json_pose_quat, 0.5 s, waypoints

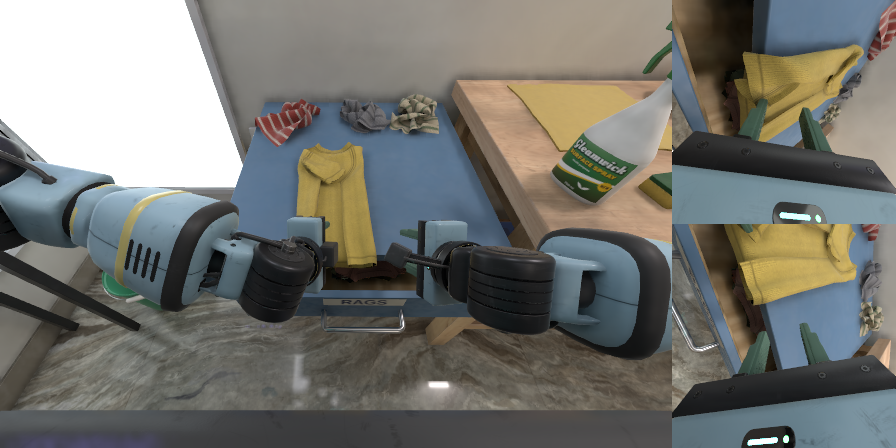R 457 -126 180, 67 21 -71, 73 0 68, 44. L 491 24 159, 72 -21 -66, 68 0 74, 46. Base. Head 0 52. Camera 207 0 569, 62 0 -79, 0 -100 0
{"right": {"position": [0.457, -0.126, 0.180], "rotation": [0.190, 0.627, 0.681, 0.327], "gripper": 0.044}, "left": {"position": [0.491, 0.024, 0.159], "rotation": [0.352, 0.672, 0.615, 0.215], "gripper": 0.046}, "base": [0.000, 0.000, 0.000], "head": [0.000, 0.906]}

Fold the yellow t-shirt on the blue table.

{"right": {"position": [0.451, -0.116, 0.166], "rotation": [0.198, 0.619, 0.679, 0.342]}, "left": {"position": [0.473, 0.031, 0.167], "rotation": [0.362, 0.676, 0.608, 0.203]}}
